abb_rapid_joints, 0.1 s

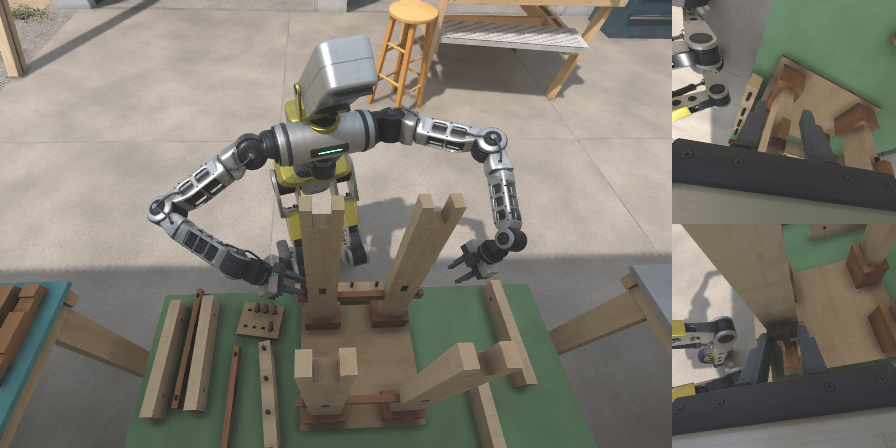R joints 28 67 -35 118 -78 57 -44, 399 -177 324, 19 72 -67, 97 -26 0, 31. L joints 99 54 -118 74 128 -71 97, 486 306 290, -9 -41 -91, 100 -4 -8, 39. Torso joints 246. Base. Camera 793 -221 1194, -54 20 -82, 31 95 3
T_ROB_R: MoveAbsJ [27.8,67.3,-34.8,117.7,-78.5,57.2,-44.5], vmax, fine, tool0;
T_ROB_R: g_MoveTo 30.8;
T_ROB_L: MoveAbsJ [98.5,54.1,-118.0,74.2,127.5,-71.2,97.0], vmax, fine, tool0;
T_ROB_L: g_MoveTo 38.9;
Set_torso [245.7];
Set_base [0.0,0.0,0.0];

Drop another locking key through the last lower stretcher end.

T_ROB_R: MoveAbsJ [27.8,66.9,-35.1,117.6,-78.9,57.1,-44.4], vmax, fine, tool0;
T_ROB_R: g_MoveTo 0.5;
